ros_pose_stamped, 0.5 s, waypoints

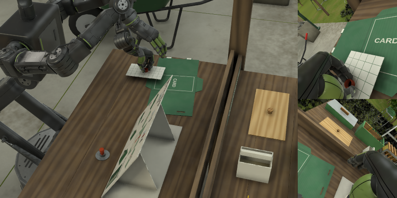R 586 -71 286, 0 0 -100, 100 0 0, 96, tips 15 -12 123, 21 106 124, 4 106 125, -13 107 122, -28 104 102. L 504 115 45, -1 -1 -100, -57 -82 1, 14, tips 15 -34 124, 21 -62 125, 4 -63 125, -12 -58 122, -28 -60 110. Base. Camera 1008 -1416 1248, -23 72 -65, 96 28 -4
right_pose: {position: {x: 0.5855, y: -0.0714, z: 0.2864}, orientation: {x: -0.707, y: -0.707, z: 0.001, w: 0.000}}
right_gripper: {position: 0.0960}
right_thumb: {thumb_x: 0.0149, thumb_y: -0.0120, thumb_z: 0.1231}
right_index: {index_x: 0.0211, index_y: 0.1056, index_z: 0.1242}
right_middle: {middle_x: 0.0039, middle_y: 0.1063, middle_z: 0.1253}
right_ring: {ring_x: -0.0125, ring_y: 0.1067, ring_z: 0.1216}
right_little: {little_x: -0.0282, little_y: 0.1043, little_z: 0.1022}
left_pose: {position: {x: 0.5039, y: 0.1151, z: 0.0446}, orientation: {x: 0.954, y: -0.301, z: -0.002, w: 0.004}}
left_gripper: {position: 0.0138}
left_thumb: {thumb_x: 0.0153, thumb_y: -0.0337, thumb_z: 0.1236}
left_index: {index_x: 0.0210, index_y: -0.0617, index_z: 0.1252}
left_middle: {middle_x: 0.0042, middle_y: -0.0635, middle_z: 0.1253}
left_ring: {ring_x: -0.0124, ring_y: -0.0579, ring_z: 0.1217}
left_little: {little_x: -0.0280, little_y: -0.0601, little_z: 0.1096}
base: {forward: 0.0000, left: 0.0000, turn_left: 0.000}

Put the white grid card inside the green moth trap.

right_pose: {position: {x: 0.5854, y: -0.0715, z: 0.2866}, orientation: {x: -0.707, y: -0.707, z: 0.002, w: 0.000}}
left_pose: {position: {x: 0.6197, y: 0.0946, z: 0.0405}, orientation: {x: 0.962, y: -0.275, z: 0.003, w: 0.004}}
left_gripper: {position: 0.0002}
left_thumb: {thumb_x: 0.0161, thumb_y: -0.0440, thumb_z: 0.1203}
left_index: {index_x: 0.0210, index_y: -0.0537, index_z: 0.1232}
left_middle: {middle_x: 0.0041, middle_y: -0.0583, middle_z: 0.1232}
left_ring: {ring_x: -0.0124, ring_y: -0.0569, ring_z: 0.1217}
left_little: {little_x: -0.0270, little_y: -0.0582, little_z: 0.1096}
base: {forward: -0.0001, left: 0.0000, turn_left: 0.000}
